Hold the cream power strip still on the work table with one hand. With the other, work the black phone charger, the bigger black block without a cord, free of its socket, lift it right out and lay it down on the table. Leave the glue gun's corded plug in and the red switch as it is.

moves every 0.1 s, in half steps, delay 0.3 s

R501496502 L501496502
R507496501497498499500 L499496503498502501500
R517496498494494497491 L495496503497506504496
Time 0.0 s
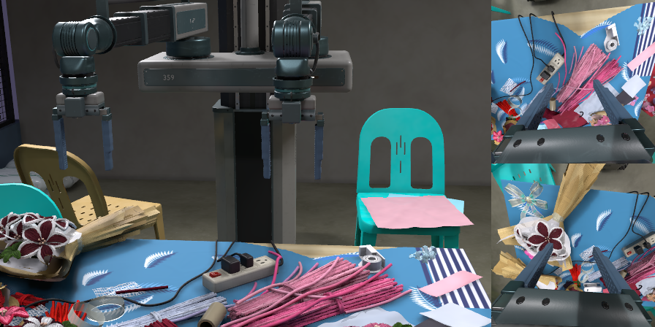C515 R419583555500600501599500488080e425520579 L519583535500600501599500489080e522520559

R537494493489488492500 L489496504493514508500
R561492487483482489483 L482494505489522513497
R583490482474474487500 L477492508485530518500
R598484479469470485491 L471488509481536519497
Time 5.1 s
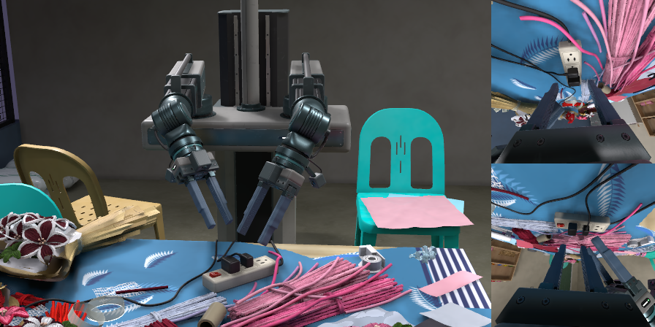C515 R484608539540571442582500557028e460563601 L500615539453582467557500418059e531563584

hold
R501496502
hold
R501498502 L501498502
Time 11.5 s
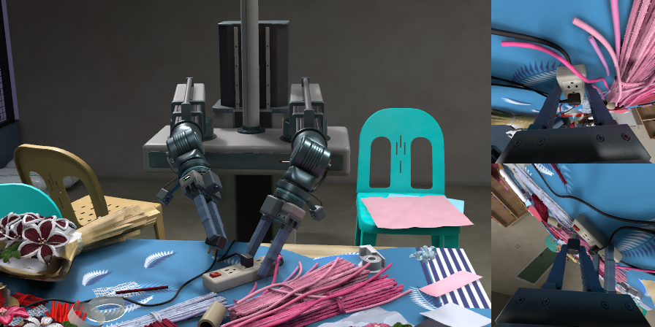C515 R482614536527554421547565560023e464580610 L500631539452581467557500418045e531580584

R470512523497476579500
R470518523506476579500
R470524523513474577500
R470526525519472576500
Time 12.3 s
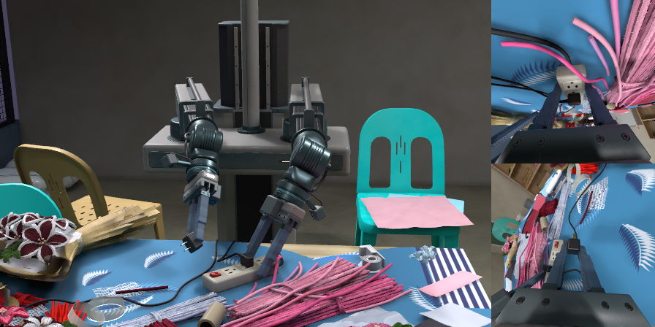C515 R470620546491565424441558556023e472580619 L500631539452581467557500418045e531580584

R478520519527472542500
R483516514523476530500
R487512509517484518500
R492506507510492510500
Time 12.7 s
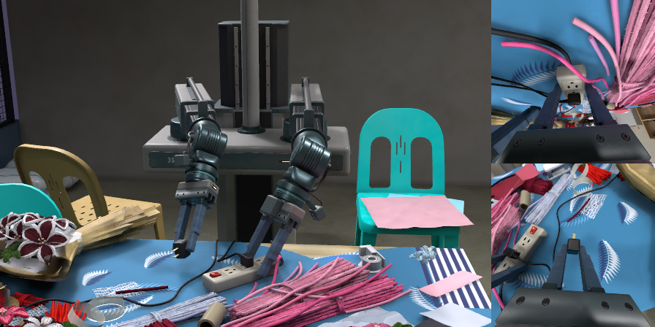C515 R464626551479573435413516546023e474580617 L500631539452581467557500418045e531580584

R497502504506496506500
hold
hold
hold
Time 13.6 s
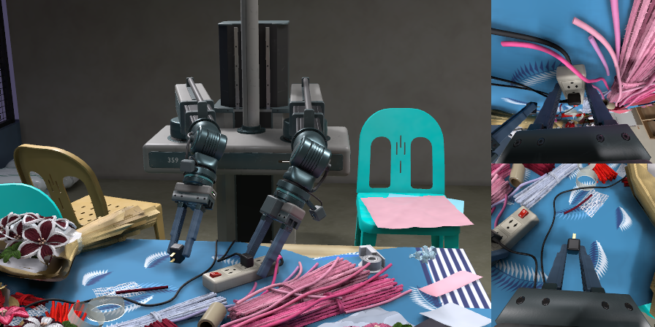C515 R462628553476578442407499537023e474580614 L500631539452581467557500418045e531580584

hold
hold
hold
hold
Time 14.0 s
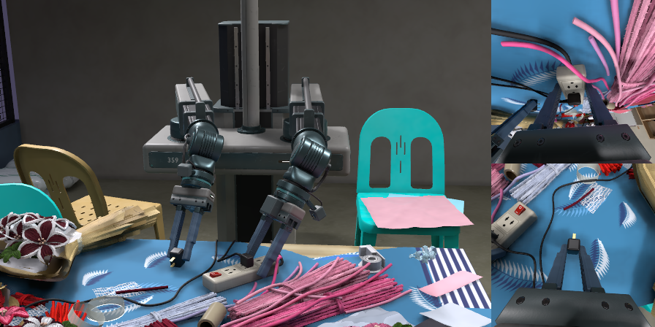C515 R461630553478581445407500537023e473580612 L500631539452581467557500418045e531580584

hold
L500496500
hold
hold
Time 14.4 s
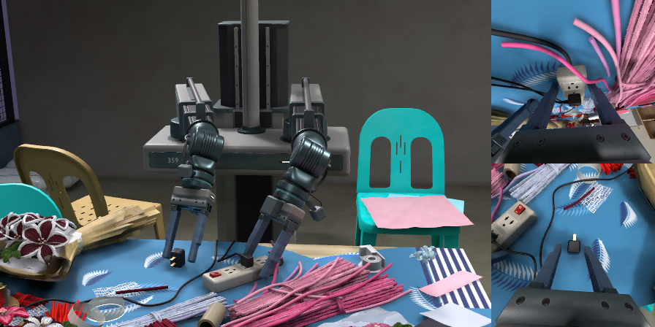C515 R462631553478581445407500537046e473580612 L500631539452581467557500418059e531580585

hold
hold
hold
L499496503
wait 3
R498494501 L501492502
R498482501e499484498 L501480502e500484500
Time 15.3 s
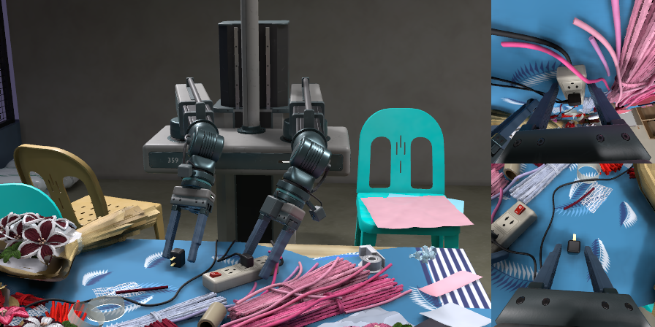C515 R462631553478581445407500537046e473580612 L500631539452581467557500418059e531580585

R501466502e501468497 L499466503e500468500
R501450502500500500500e503458501 L499450503e501458502
R501440502e503454505 L499438503e505454504
R499438503e503454505 L501436502e506454503
R499440503e502454504 L501440502e503454501
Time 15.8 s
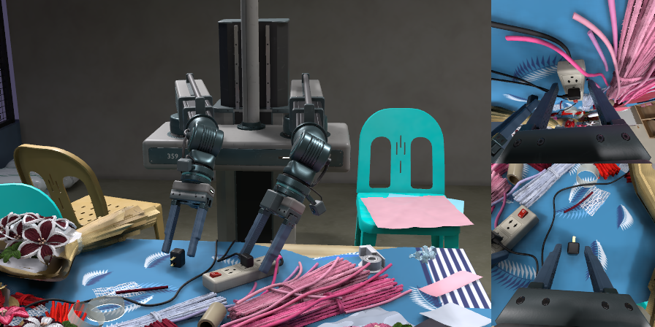C515 R462626553478581445407500537046e473577612 L500627539452581467557500418059e531577585

R498444501e500454500 L500444500e502454499
R500444500e501454497 L500444500e499454498
R500444500e500454500 L499444503e500454500
R501448502e501454497 L499448503e499454498
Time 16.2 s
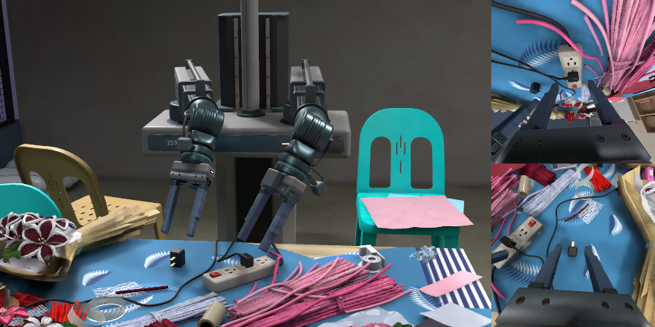C515 R462616553477580444407500537046e473567613 L500616539451580466557500418059e532567585

R499458503e498456492 L499458503e495456496
R498474501e499474494 L500474500e495474496
hold
hold
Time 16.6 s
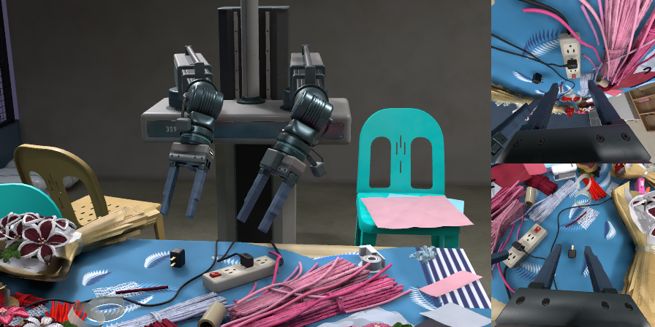C515 R462606553478580445407500537046e473557613 L500606539451581466557500418059e532557585

hold
hold
hold
hold
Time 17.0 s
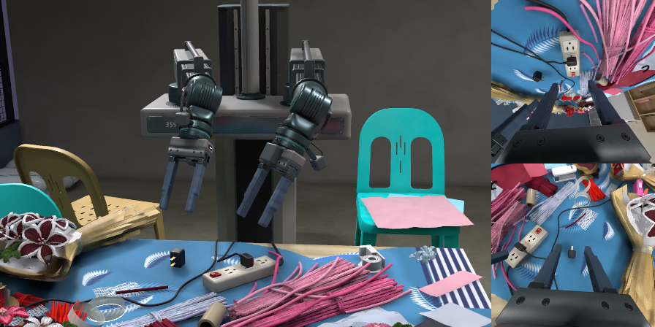C515 R461604553478581446407500537046e473553612 L500605539452581467557500418059e531553585

hold
hold
hold
hold
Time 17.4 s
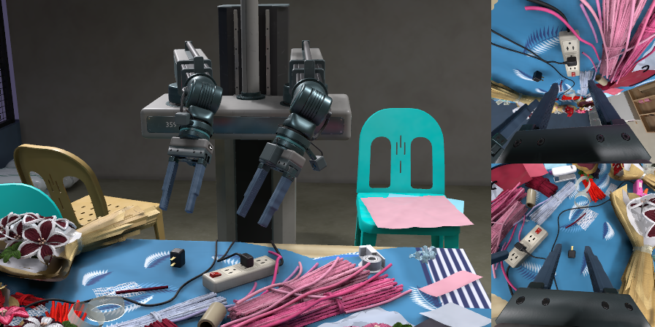C515 R461604553478581446407500537046e473553612 L500605539452581467557500418059e531553585

hold
hold
hold
hold
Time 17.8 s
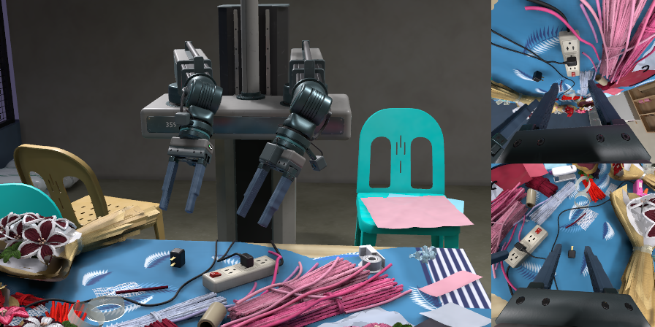C515 R461604553478581446407500537046e473553612 L500605539452581467557500418059e531553585

done
